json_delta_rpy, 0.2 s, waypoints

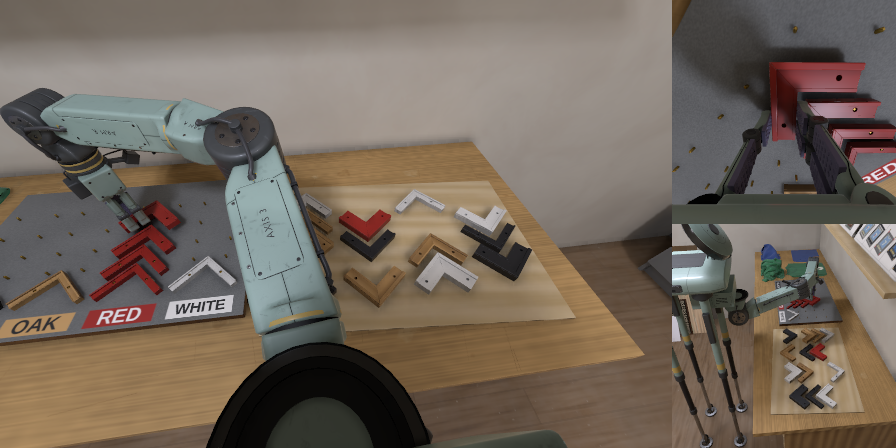R 709 404 60, 0 0 -100, -73 -69 0, 29. Base. Head -8 50. Camera 232 -11 525, 64 -9 -77, -14 -99 0

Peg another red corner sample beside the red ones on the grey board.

{"arm": {"position": {"x": 0.1, "y": 0.1, "z": -1.2}, "rotation": {"roll": 0.0, "pitch": 0.0, "yaw": 0.3}, "grip": 0.18}, "head": {"pan": 0.1, "tilt": 0.0}}
